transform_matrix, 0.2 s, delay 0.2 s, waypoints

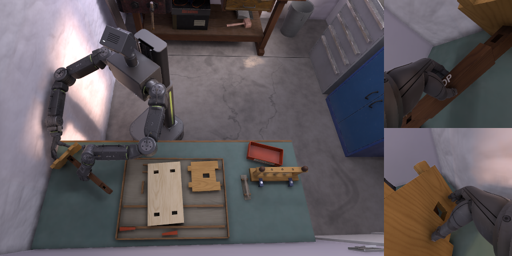R 651 -46 81, -1 77 -64, 100 1 0, 81, tips 13 -11 103, 18 89 104, 3 90 105, -11 90 102, -24 88 86. L 641 154 92, -1 2 -100, -100 4 1, 21, tips 13 -21 105, 18 -56 106, 3 -55 105, -10 -54 102, -23 -53 91. Base. Camera 509 748 1306, -36 -24 -90, -63 78 5
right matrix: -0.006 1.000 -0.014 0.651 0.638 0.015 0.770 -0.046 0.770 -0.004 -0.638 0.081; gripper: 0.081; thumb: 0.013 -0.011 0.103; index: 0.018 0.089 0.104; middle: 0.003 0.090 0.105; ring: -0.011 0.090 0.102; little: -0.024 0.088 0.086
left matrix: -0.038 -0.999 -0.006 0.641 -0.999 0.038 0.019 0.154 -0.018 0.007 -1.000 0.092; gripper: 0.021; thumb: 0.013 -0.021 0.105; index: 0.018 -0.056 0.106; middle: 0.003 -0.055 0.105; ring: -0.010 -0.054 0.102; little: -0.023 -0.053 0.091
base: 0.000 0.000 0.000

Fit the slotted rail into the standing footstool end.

right matrix: -0.006 1.000 -0.013 0.651 0.643 0.014 0.765 -0.045 0.766 -0.003 -0.643 0.081; thumb: 0.013 -0.011 0.104
left matrix: -0.032 -0.999 -0.012 0.641 -0.999 0.031 0.032 0.148 -0.031 0.013 -0.999 0.093; gripper: 0.007; thumb: 0.013 -0.037 0.100; index: 0.017 -0.048 0.103; middle: 0.004 -0.050 0.104; ring: -0.010 -0.052 0.101; little: -0.024 -0.053 0.091
